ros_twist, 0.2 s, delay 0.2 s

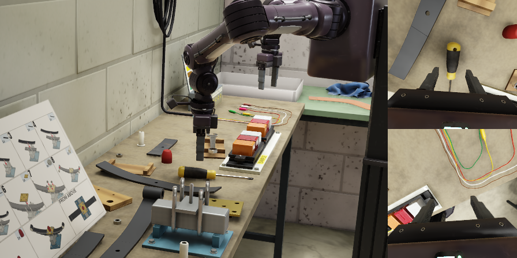R 393 -357 167, 0 0 -100, -23 -97 0, 79. L 361 318 76, 0 0 -100, 43 -90 0, 58. Base. Camera -347 1937 609, 40 -88 -25, -91 -42 5

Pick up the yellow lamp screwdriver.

right_twist: {linear: {x: 0.000, y: 0.000, z: 0.000}, angular: {x: 0.00, y: 0.00, z: 0.00}}
right_gripper: {position: 0.079}
left_twist: {linear: {x: -0.001, y: 0.001, z: -0.080}, angular: {x: 0.00, y: 0.00, z: 0.00}}
left_gripper: {position: 0.058}
cmd_vel: {linear: {x: 0.000, y: 0.000}, angular: {z: 0.00}}
